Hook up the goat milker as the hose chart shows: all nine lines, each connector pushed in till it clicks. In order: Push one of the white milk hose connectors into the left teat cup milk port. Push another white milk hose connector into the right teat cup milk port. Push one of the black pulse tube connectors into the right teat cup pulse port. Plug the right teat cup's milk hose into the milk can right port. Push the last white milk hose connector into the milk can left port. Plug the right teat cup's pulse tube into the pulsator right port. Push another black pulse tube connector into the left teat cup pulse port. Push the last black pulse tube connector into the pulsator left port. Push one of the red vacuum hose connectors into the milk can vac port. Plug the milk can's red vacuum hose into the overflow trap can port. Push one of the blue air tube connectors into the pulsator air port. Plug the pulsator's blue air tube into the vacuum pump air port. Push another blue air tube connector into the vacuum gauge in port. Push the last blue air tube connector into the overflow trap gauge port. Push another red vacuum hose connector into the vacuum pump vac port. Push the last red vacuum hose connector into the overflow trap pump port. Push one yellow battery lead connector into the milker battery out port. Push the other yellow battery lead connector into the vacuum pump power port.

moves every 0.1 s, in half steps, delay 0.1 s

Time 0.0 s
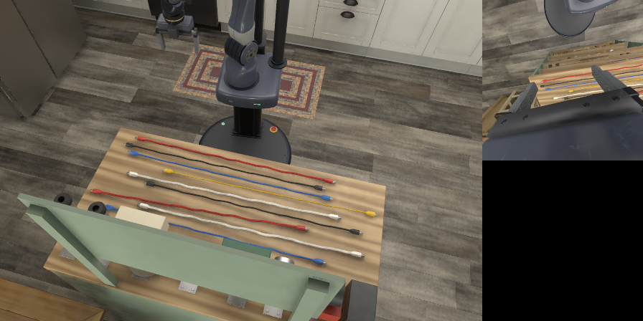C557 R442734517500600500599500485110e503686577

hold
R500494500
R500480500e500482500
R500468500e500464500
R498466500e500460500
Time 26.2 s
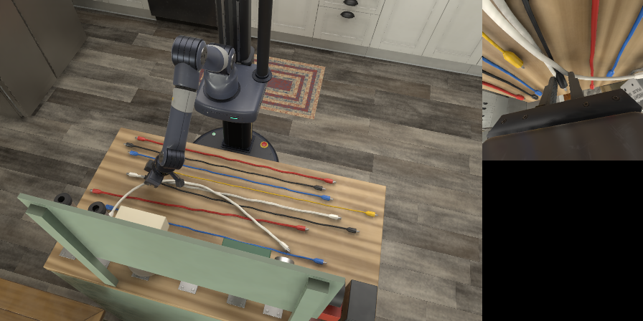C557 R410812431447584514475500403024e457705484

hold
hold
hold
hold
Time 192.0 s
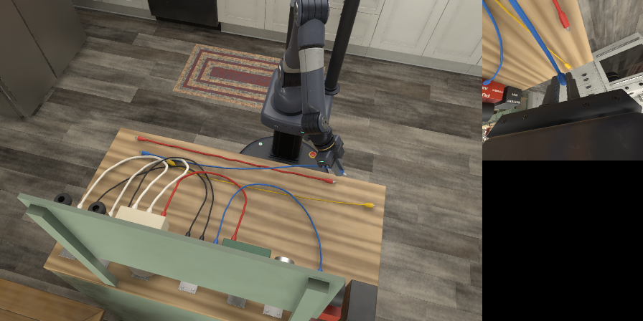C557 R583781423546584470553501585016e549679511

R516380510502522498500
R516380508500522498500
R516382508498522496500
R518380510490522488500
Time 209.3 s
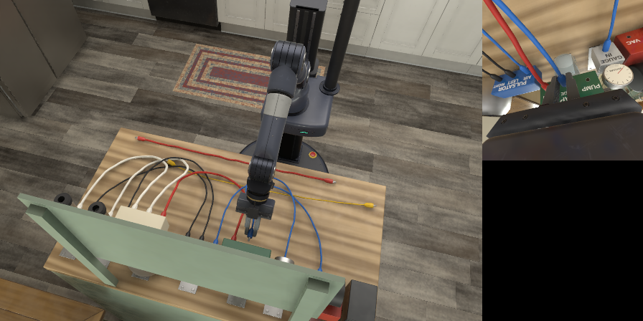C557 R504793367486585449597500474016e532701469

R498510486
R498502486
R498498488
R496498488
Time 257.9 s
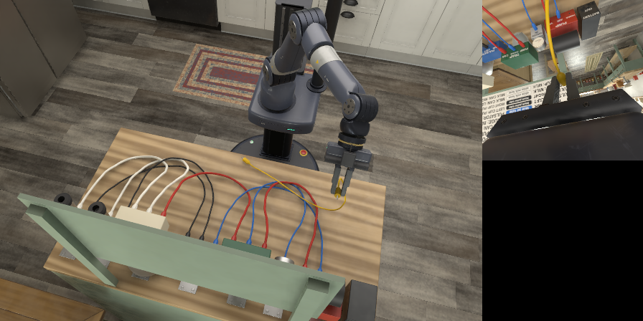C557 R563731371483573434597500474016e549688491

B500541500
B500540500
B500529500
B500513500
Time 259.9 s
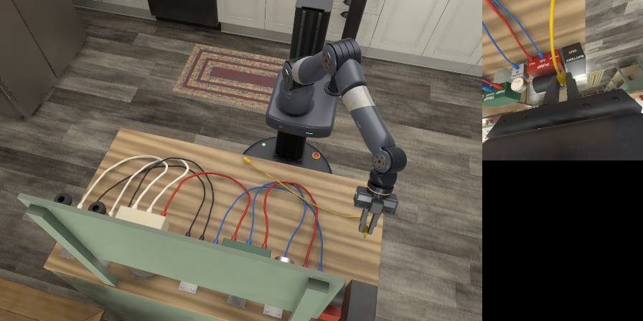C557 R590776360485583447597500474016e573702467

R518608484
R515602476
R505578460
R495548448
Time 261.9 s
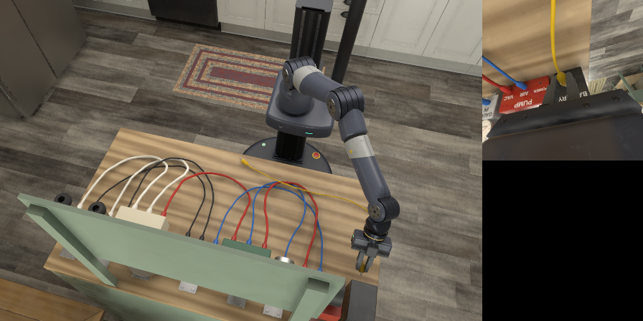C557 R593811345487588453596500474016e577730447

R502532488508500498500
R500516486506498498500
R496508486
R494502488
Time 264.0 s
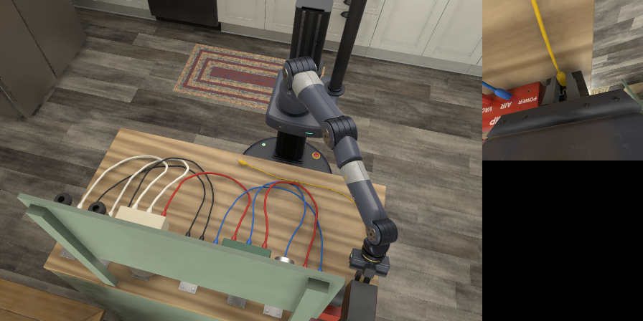C557 R592818335489591459597500474016e576751440

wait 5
R498498502500500500510
R498498502500500500508
hold
hold
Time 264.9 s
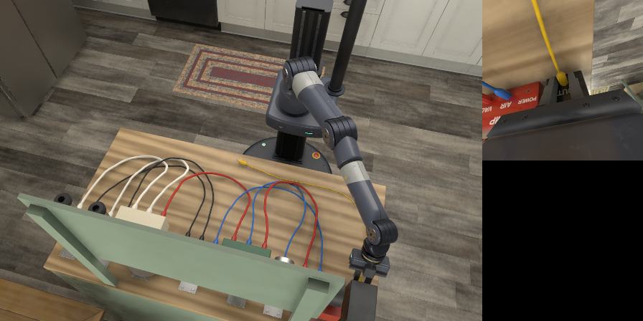C557 R592818335489591459597500474024e576751440

hold
R502486514498500500500
R505468530
R499450556498504500500
R484448580500510500500
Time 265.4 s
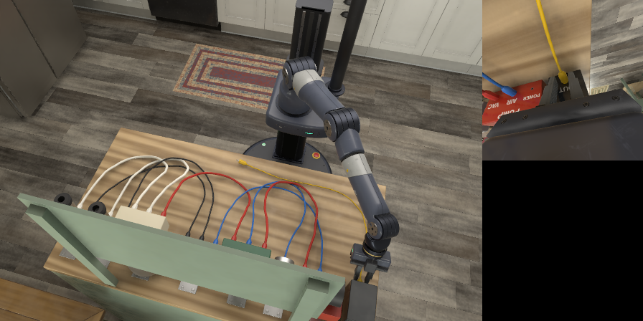C557 R592813341488590459596500473024e576736444

R466452595500522500500
R444468601500534502500
R428480604500544504500
R418490602500548504500
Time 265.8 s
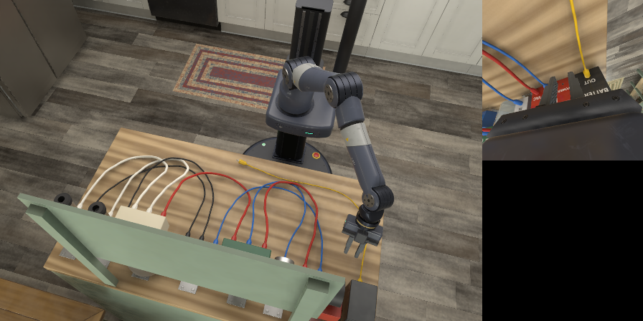C557 R582805363478590462587501451024e573712458

R414496598500548504500
R412498596498548506500
R410500598498548506500
R408502600500548504500
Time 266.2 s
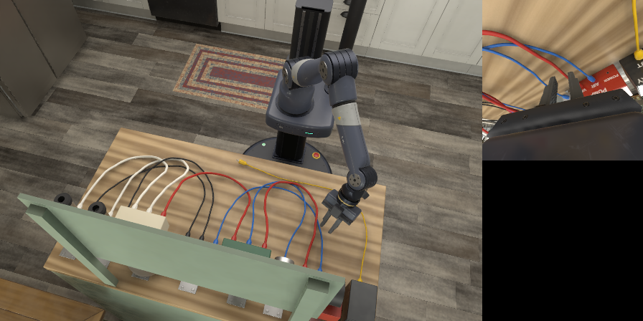C557 R563804384463588471565502424024e568701467

R410500598500548504500
R412502596500548504500
R412502596500548504500
R410500598500548506500
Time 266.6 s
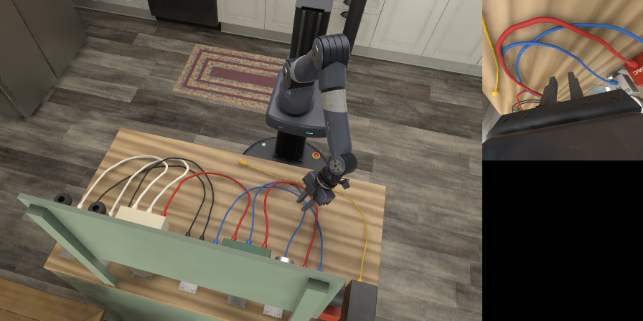C557 R544805405453587485534502406024e561694474

R410496598500548506500
R410498596498548504500
R412502596498548504500
R414510594500546504500
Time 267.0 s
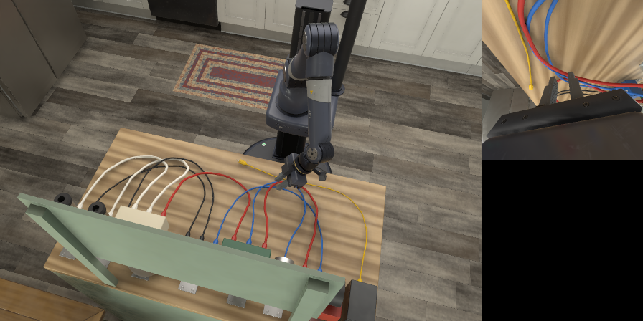C557 R525804426449586502499501400024e554690481

R414516594500546504500
R414518592500546504500
R420518586500544504500
R432518576500536504500
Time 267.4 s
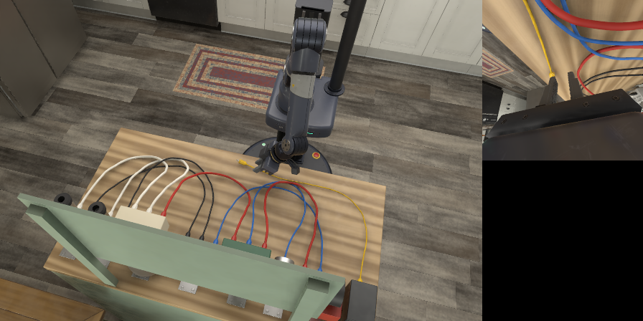C557 R506808445450585519465501406024e544689483

R447514559500526504500
R465510539500516502500
R478506522
R490502510500502502500
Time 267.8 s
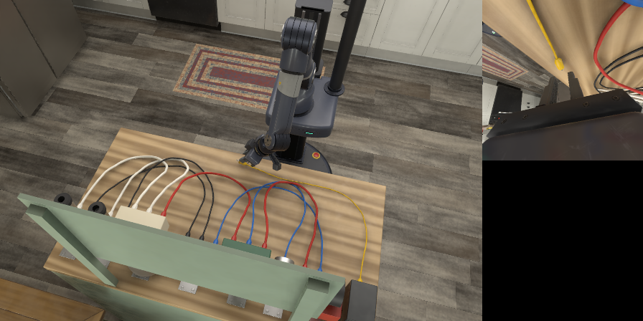C557 R498811455452584526453500412024e539690483

hold
R500498502
hold
hold
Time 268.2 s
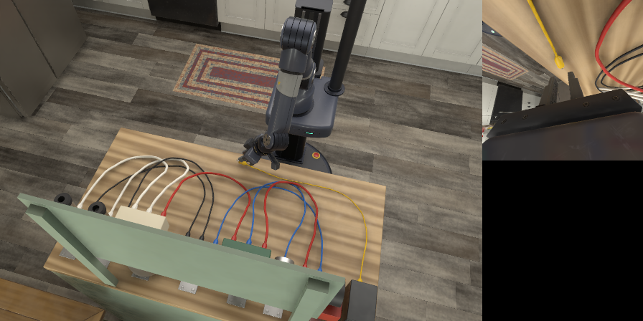C557 R498811455452584526453500412024e539690483

hold
hold
hold
R500502500
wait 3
R498516502
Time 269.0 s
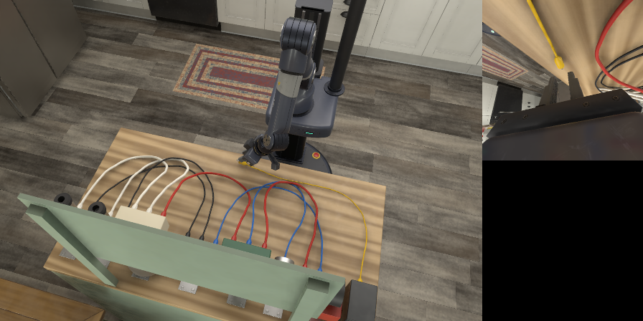C557 R498811455452584526453500412024e539690483

R498532502
R498540502
R498540502
R500532502
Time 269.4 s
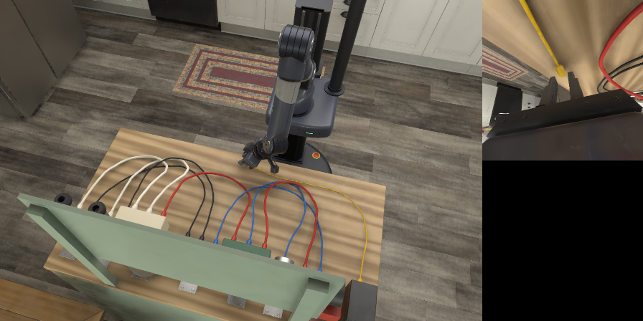C557 R497819455452584526453500412024e537694476

R500520502
R500510502
hold
hold
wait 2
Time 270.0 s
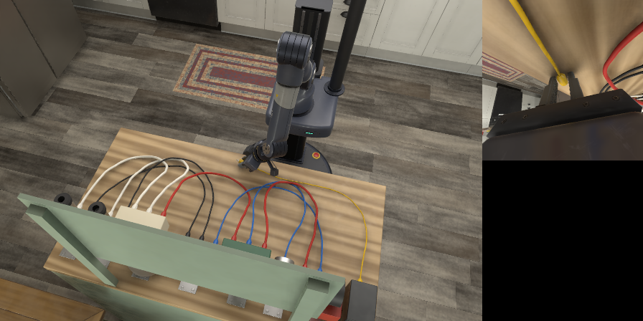C557 R497822455452584526453500412024e536696474

R498502502500500498476
hold
hold
hold
R500502502500500500500
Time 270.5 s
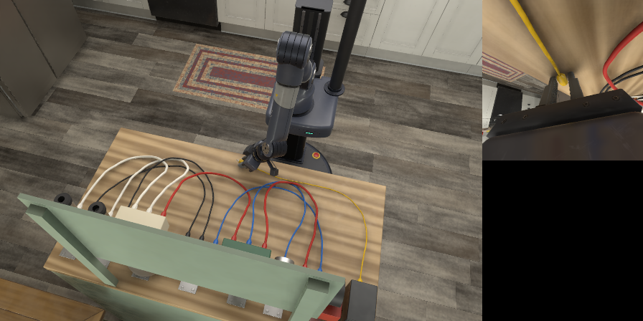C557 R497822455452584526453500412017e536696475

hold
R502488502
R502462500500498500500
R504428498500492500500
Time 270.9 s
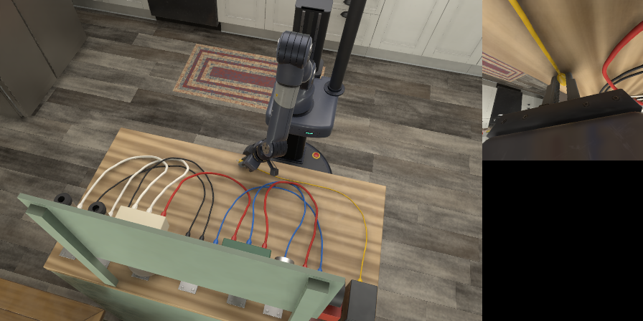C557 R497820455452584525453500412016e537693478

R508394494500484500500
R510380494500478500500
R510374492500474500500
R508376492502474500500
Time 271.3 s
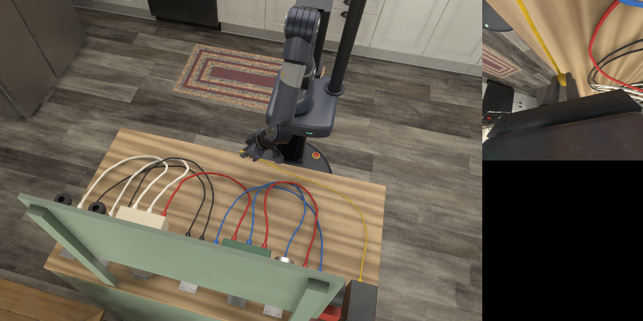C557 R499797453449584518466499406016e545682499

R506372492502472500500
R508378492500472500500
R512374490500472500500
R520378484502474502500
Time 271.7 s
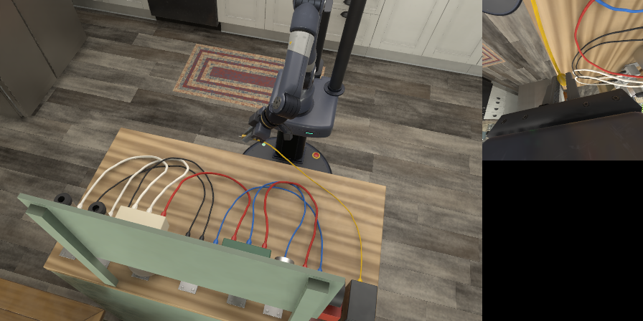C557 R501769451446584507487499401016e552678521

R527380475500472504500
R539390465500472510500
R555398455500472518500
R569416440498472520500
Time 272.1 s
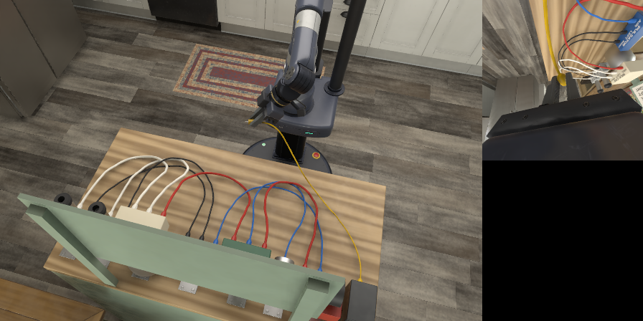C557 R509743445441580495508500400016e553678530

R581432432496472516500
R588454426496472512500
R594472422498472506500
R600486416498470504500
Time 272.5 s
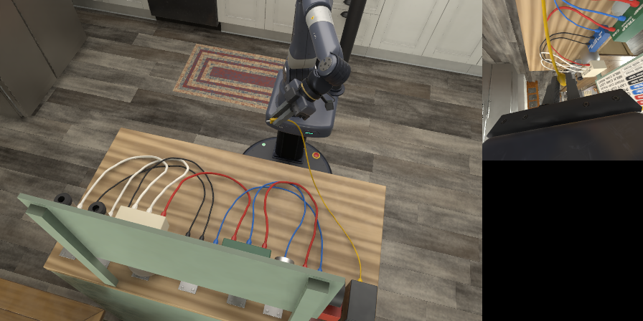C557 R527729430435573480530500404016e553678524

R600496416498470500500
R600508414500470498500
R596520414502470496500
R592536412504470492500
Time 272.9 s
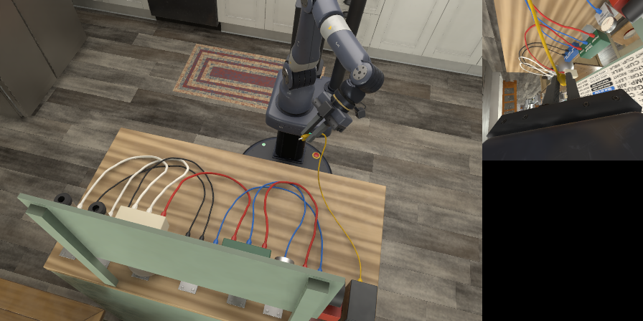C557 R550729412441573466550500413016e558679510

R584550412506470490500
R574568412508470488500
R562584417512470484500
R546596423512470486500
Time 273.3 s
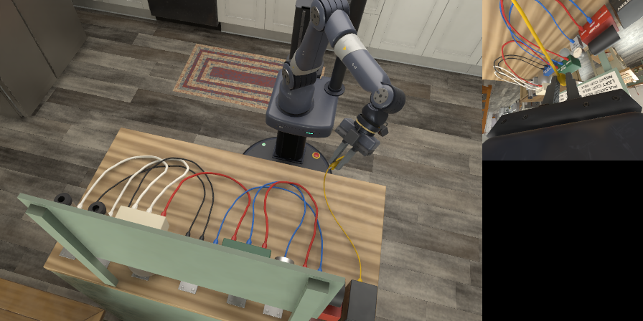C557 R568741393455579459568501427016e565685494

R530604429508470492500
R519610438502470494500
R511618444500470496500
R505620450500472498500
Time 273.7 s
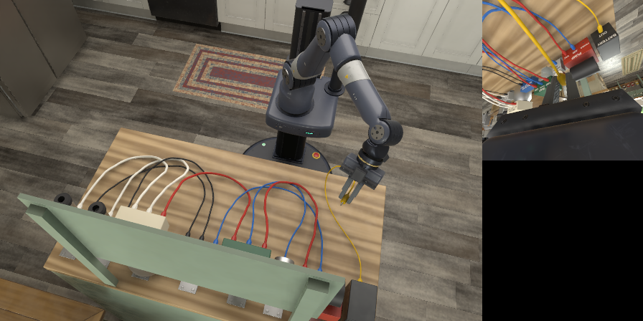C557 R575764378469584455583500444016e567691481

R501622450500472500500
R499620450500472500500
R497618448498472498500
R493600442498476498500
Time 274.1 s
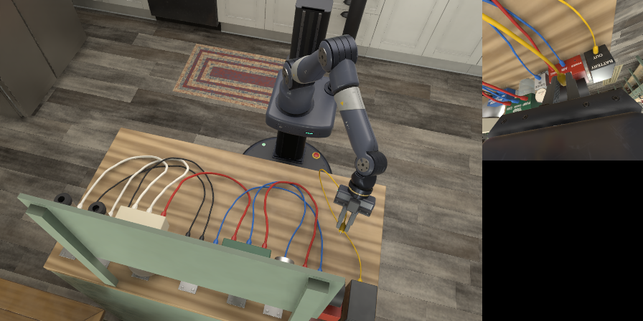C557 R576790366479584450593501463016e568701467

R487570434500482498500
R485542438500488500500
R485518456
R489506476
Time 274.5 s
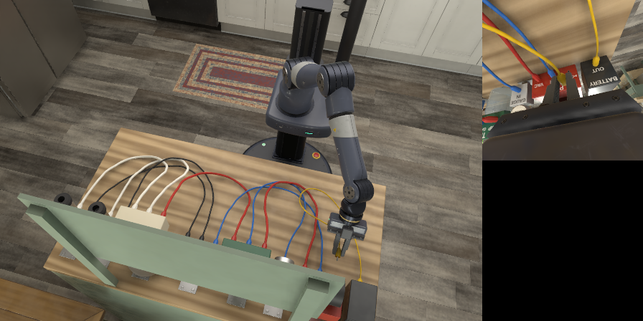C557 R574803353485584447597501474016e567712456

R494500492
hold
hold
R498498502
R498498502
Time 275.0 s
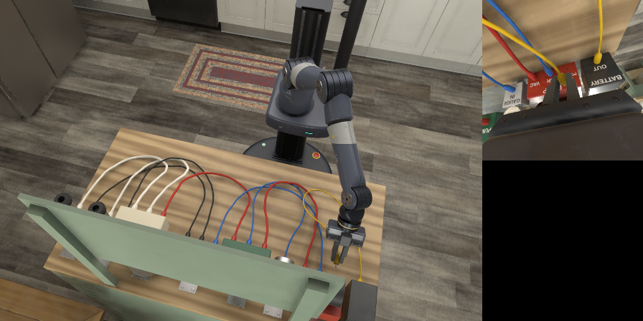C557 R573804351485584447597500474016e567713455

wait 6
R498496504
hold
hold
hold
R500512502
R502528500
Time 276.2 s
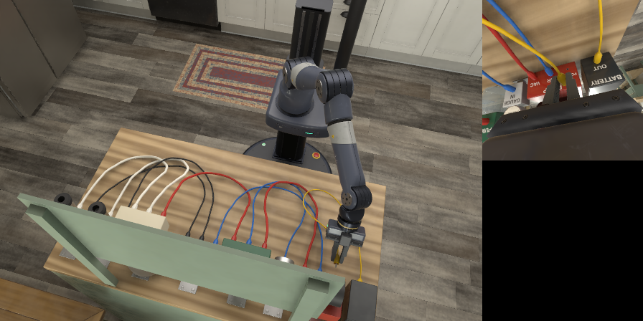C557 R573804351485584447597500474016e567714455

R506542498
R506544494
R504540492500500498500
R502530490
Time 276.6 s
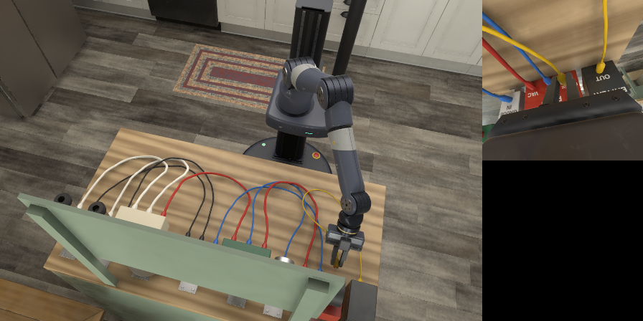C557 R574813349485584447597500474016e568720451

R498518488
R496508486
R494502488
R494498488
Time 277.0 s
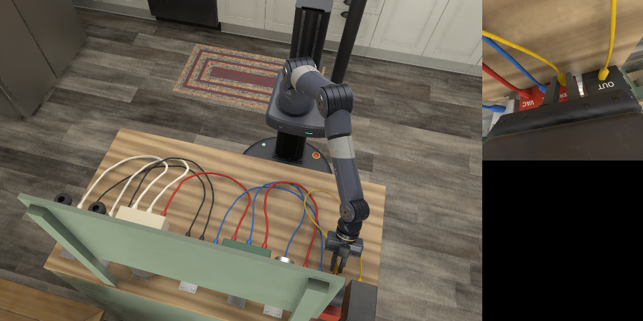C557 R574818346486584447597500474016e568724448

R494496486
R496496484
R494498486
R492494484
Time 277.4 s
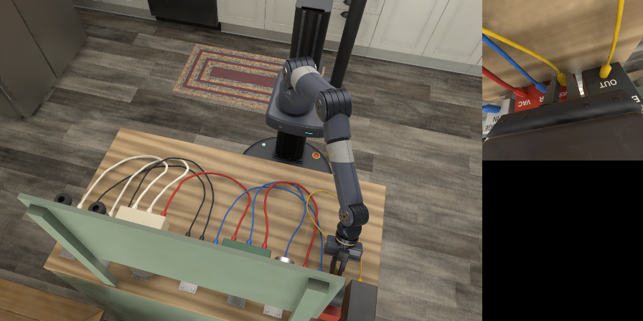C557 R573818343486584448597500474016e567727447

R492496482496500500500
R492496480494500502500
R492496480498500502500
R494494488504500498500
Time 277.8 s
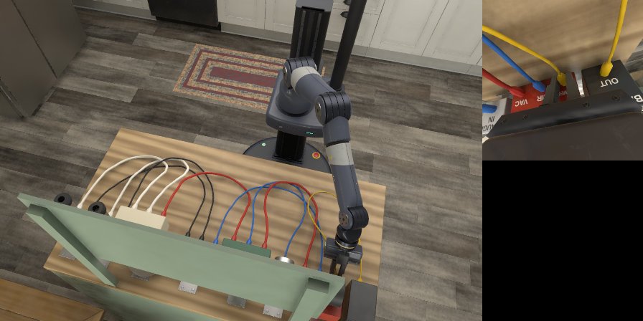C557 R573818341486584448597500474016e567729445

R496494494500500498500
R498496498494500502500
R498496500
R498496500496500500500
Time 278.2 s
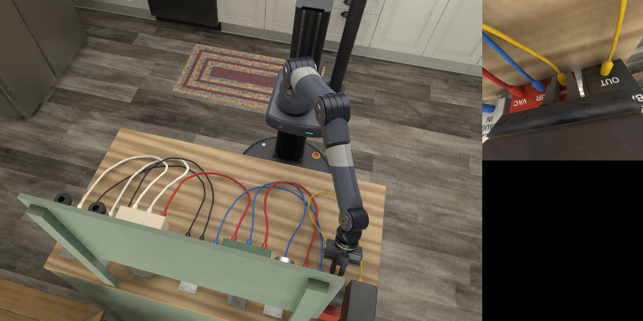C557 R573818341486585449597500474016e567729445

hold
hold
R498498502500500500500
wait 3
R498498502500500500536
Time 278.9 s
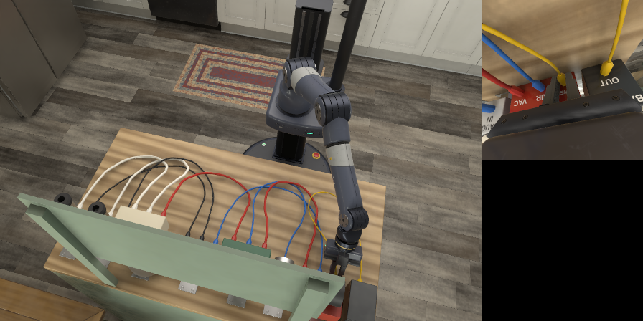C557 R573818341486584448597500474016e567729446

hold
hold
hold
hold
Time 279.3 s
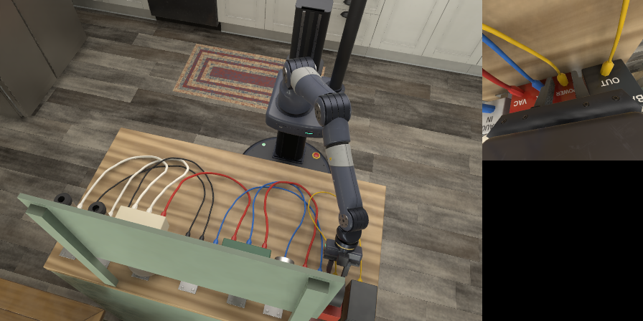C557 R573818341486584448597500474045e567729446

hold
R500496504
R502480516498500500500
R507460530
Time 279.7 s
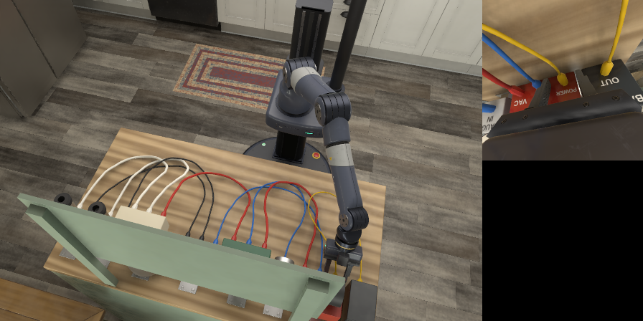C557 R573816342486584448597500474052e567727447

R509430544
R511404552
R509390558
R505392560
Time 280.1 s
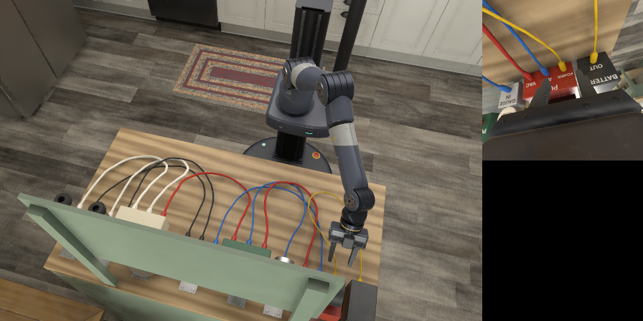C557 R576798352486584447597500474052e567710458

R502396570
R498406578
R492414590
R488424598
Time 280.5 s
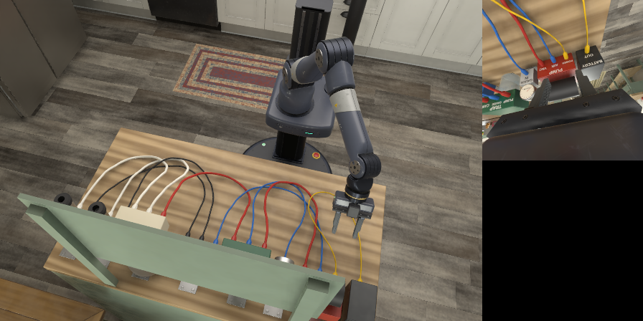C557 R575777369486584447597500474052e565694476

R484432602
R482438606
R480442606
R480444606
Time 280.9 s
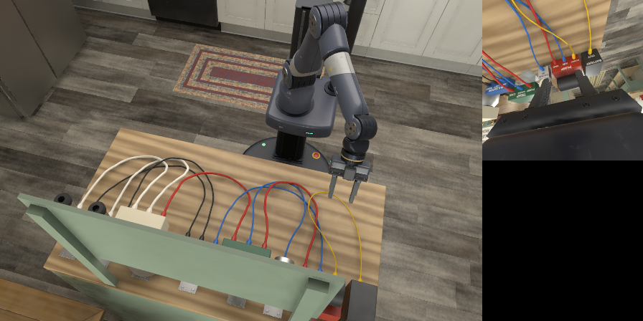C557 R572763391486584447597500474052e560682499

R482452592
R487464566
R493480536
hold
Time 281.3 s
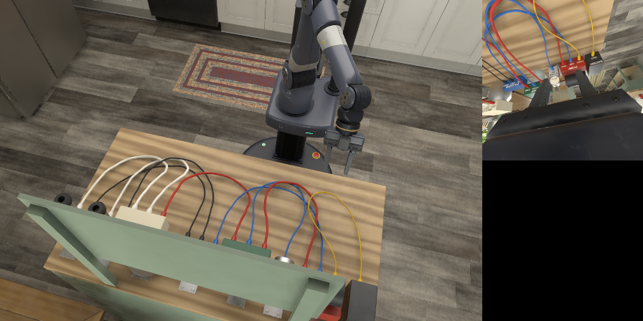C557 R569754406486584447597500474052e556679515

R498500502
hold
hold
hold
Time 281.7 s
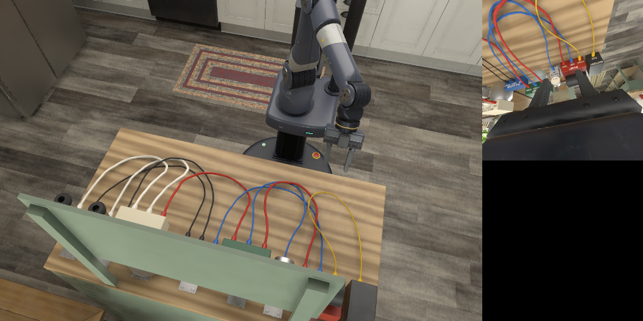C557 R569754406486584447597500474052e556678515

R498500500
hold
R498500500
hold
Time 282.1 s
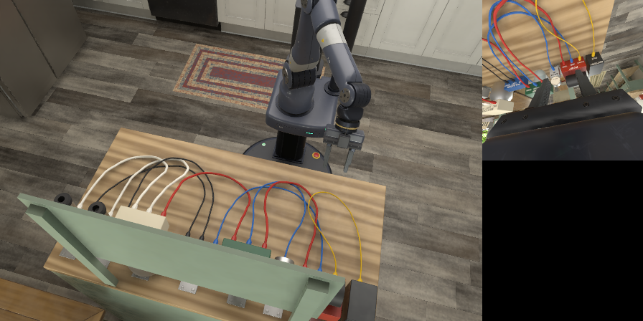C557 R569755406486584448597500474052e556679515

hold
